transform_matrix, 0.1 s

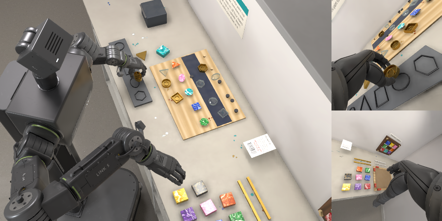R 472 -166 449, 0 0 -100, 100 0 0, 81, tips 13 -10 103, 18 89 104, 3 90 105, -11 90 102, -24 88 86. L 181 429 63, 1 0 -100, -82 -57 -1, 31, tips 13 -17 105, 20 -61 105, 5 -61 106, -8 -34 48, -18 -34 44. Base. Camera 598 -602 1531, -14 51 -85, 97 24 -2
right matrix: 0.001 1.000 -0.002 0.472 1.000 -0.001 0.000 -0.166 0.000 -0.002 -1.000 0.449; gripper: 0.081; thumb: 0.013 -0.010 0.103; index: 0.018 0.089 0.104; middle: 0.003 0.090 0.105; ring: -0.011 0.090 0.102; little: -0.024 0.088 0.086
left matrix: 0.571 -0.821 0.008 0.181 -0.821 -0.571 -0.001 0.429 0.005 -0.006 -1.000 0.063; gripper: 0.031; thumb: 0.013 -0.017 0.105; index: 0.020 -0.061 0.105; middle: 0.005 -0.061 0.106; ring: -0.008 -0.034 0.048; little: -0.018 -0.034 0.044
base: 0.000 0.000 0.000

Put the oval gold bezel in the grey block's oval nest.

right matrix: 0.001 1.000 -0.003 0.473 1.000 -0.001 0.000 -0.166 0.000 -0.003 -1.000 0.449
left matrix: 0.568 -0.823 0.007 0.176 -0.823 -0.568 -0.005 0.425 0.008 -0.003 -1.000 0.056; gripper: 0.017; thumb: 0.014 -0.030 0.102; index: 0.019 -0.055 0.104; middle: 0.005 -0.055 0.104
